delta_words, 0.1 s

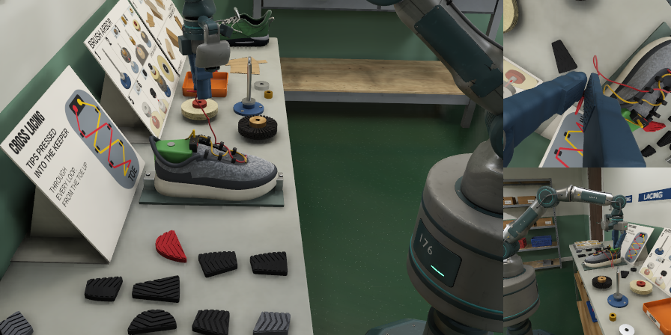R -100 483 1064, 4 100 -2, 38 -3 -93, 3. Base. Camera 1502, 1 54 84, 100 -2 0

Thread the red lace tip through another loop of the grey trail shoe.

R right 4 down 4 near 19 tipaway 2 ccw 15 tipright 1 close 1
